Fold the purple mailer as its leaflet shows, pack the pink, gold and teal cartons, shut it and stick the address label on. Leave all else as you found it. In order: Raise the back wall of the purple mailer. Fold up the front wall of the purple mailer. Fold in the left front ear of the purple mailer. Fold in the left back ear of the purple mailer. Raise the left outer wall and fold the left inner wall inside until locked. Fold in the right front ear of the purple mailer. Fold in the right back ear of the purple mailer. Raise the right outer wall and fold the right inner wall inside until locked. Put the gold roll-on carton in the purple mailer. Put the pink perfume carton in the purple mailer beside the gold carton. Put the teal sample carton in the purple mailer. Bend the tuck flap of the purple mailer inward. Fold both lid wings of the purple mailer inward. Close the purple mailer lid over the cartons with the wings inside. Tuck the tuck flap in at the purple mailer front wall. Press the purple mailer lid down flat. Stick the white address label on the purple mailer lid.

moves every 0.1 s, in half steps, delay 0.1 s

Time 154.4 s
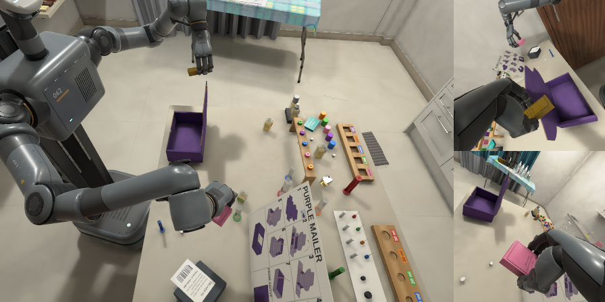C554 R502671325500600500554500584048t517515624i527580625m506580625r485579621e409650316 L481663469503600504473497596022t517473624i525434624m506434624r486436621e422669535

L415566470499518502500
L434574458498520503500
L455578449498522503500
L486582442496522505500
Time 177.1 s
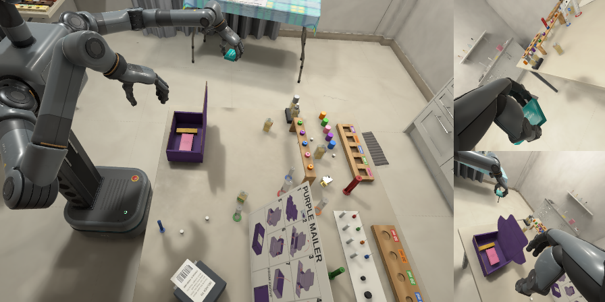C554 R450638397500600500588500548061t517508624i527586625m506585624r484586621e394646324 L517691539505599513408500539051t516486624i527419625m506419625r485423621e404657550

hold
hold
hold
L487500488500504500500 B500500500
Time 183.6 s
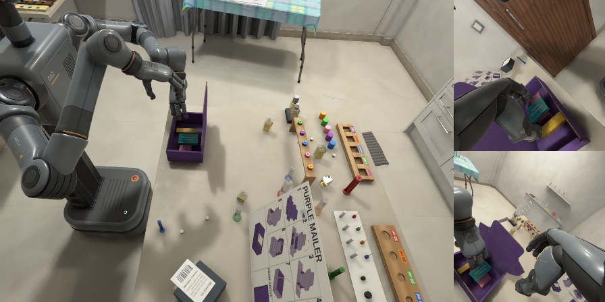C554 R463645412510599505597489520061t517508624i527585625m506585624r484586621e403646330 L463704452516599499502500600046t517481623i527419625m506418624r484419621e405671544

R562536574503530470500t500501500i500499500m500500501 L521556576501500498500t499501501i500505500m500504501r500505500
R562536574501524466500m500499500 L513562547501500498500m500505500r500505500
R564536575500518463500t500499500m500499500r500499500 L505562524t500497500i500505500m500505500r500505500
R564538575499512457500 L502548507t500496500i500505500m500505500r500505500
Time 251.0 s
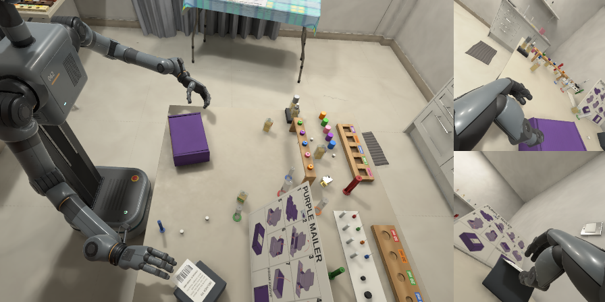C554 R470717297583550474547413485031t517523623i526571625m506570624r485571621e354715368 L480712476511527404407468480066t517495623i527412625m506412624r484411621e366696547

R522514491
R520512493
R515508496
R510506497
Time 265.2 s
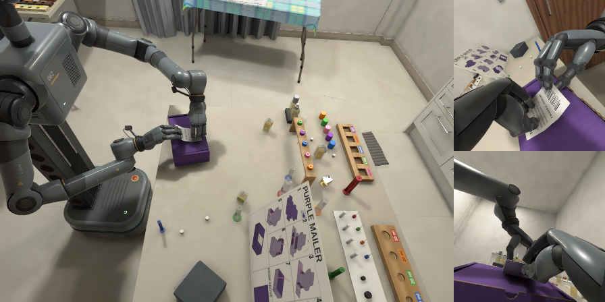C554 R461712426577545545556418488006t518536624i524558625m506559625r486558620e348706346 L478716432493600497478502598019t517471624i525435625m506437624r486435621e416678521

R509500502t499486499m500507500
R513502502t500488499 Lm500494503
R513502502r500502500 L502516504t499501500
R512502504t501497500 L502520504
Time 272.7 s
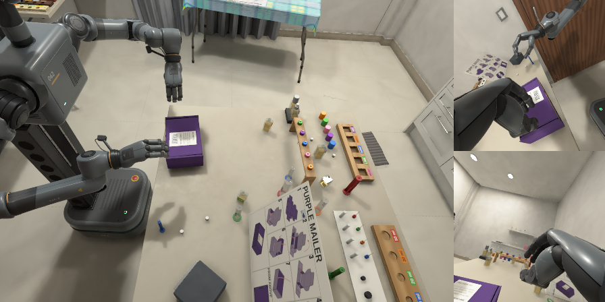C554 R455688386568559543569428491023t517527624i525567625m506567625r486567621e330678323 L452688460492600498478500597020t517472623i525435625m506435625r486435621e399669550

L496488519
hold
L500500500
hold
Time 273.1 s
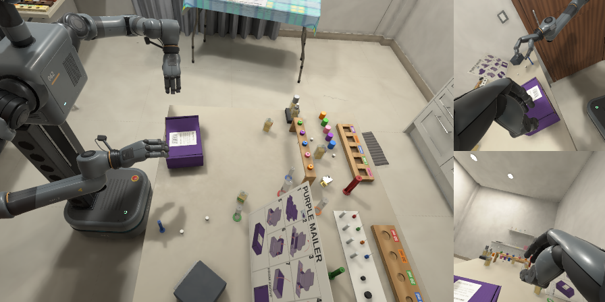C554 R455688386568559543569428491023t517527624i525567625m506567625r486567621e330678323 L451684465492600498478500597020t517472623i525435625m506435625r486435621e396667553

hold
hold
R497500500
R496498499
R496498499
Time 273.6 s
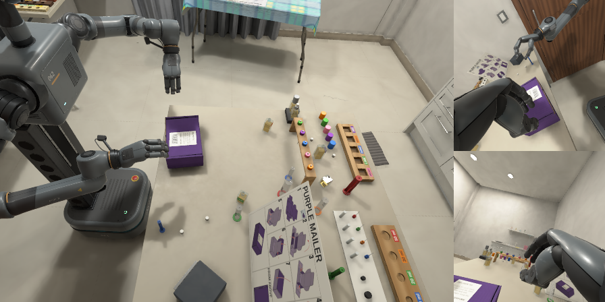C554 R455688386568559543569428491023t517527624i525567625m506567625r486567621e330678323 L451684465492600498478500597020t517472623i525435625m506435625r486435621e396667553

hold
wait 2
R500498500t500498500i500502500m500502500r500502500 L500498500t500501500i500499500m500499500r500499500
R497494500 L500496500t500503500i500497500m500497499r500497500
R497488500t500495500i500505500m500505500r500505500 L497492500t500505500i500495500m500495500r500495500
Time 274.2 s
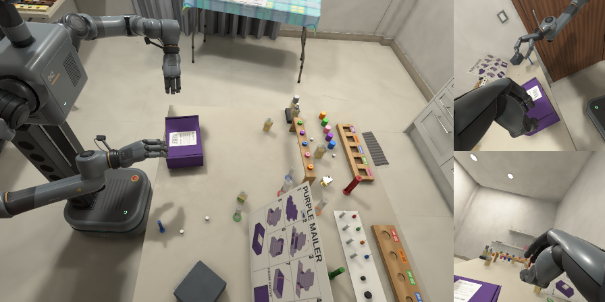C554 R454688386568559543569428490024t517527624i525567625m506567625r486567621e329677323 L451684465492600498478500597020t517472623i525435625m506435625r486435621e396667553

R496482499t500498500i500502500m500502500r500502500 L496490499t500503500i500497500m500497500r500497500
R494478501t500493500i501506500m500506500r499506500 L494488501t500507500i501494500m500493500r499493500
R494476501t500498500i500501500m500501500r500501500 L494486501t500502500i500498500m500498500r500498500
R494474501t500493500i501506500m500506500r499506500 L494486501t500507500i501493500m500493500r499493500
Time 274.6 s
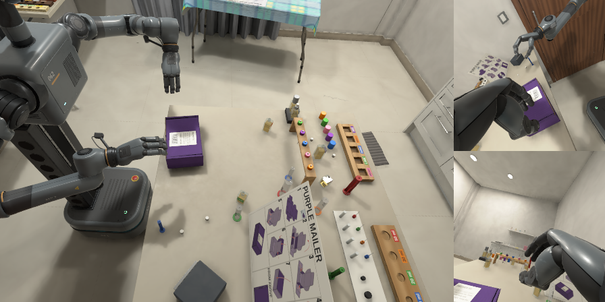C554 R453684386568559543569428490032t516523624i526571625m506571625r485571621e329673321 L450682465492600498478500597030t517476623i526430625m506430625r485430621e396666553

R494474501t500499500i500501500m500501500r500501500 L494486501t500502500i500498500m500498500r500498500
R494478501t500494500i501506500m500506500r499506500 L496486499t500507500i501493500m500493500r499493500
R494480501t500499500i500501500m500501500r500501500 L496488499t500502500i500499500m500499500r500498500
R497486500t500494500i501506500m500506500r499506500 L496492499t500507500i501494500m500494500r499494500
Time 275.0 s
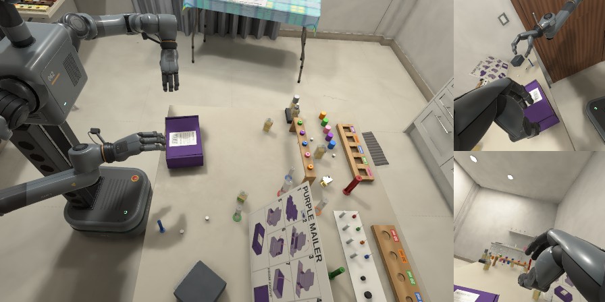C554 R452679386568559543569428491040t516518624i526575625m506575625r485575621e330667319 L449680465492600498478500597039t517481623i526425625m506425625r485425621e397665553

R497492500t500491500i501509500m500509500r499509500 L497496500t500509500i501491500m500491500r499491500
R500496500
R500498500
hold
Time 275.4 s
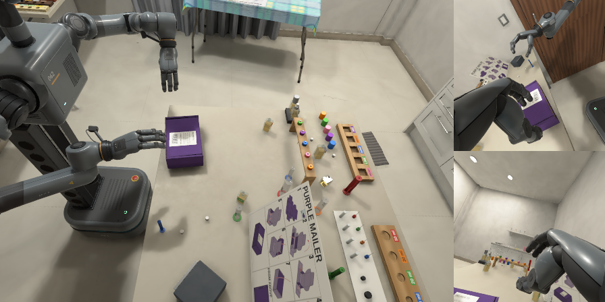C554 R452677386568559543569428490058t516510624i527585625m506585625r484585621e330665318 L448678465492600499478500598058t517490623i527416625m506415625r484415621e397665553

Lt500501500
hold
hold
hold
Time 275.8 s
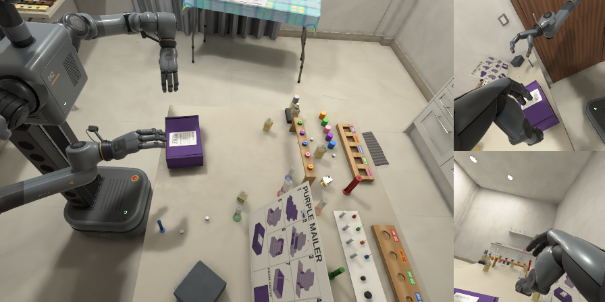C554 R452677386568559543568428490062t516508624i527586625m506586625r484586621e329665318 L448678465492600499478500597062t517493623i527414625m506414625r484413621e397665553

hold
hold
hold
hold
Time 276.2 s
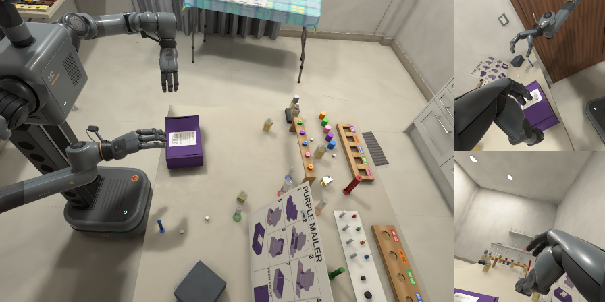C554 R452677386568559543568428490062t516507624i527586625m506586625r484586621e329665318 L448678465492600498478500597062t517493623i527414625m506414625r484413621e397665553

done
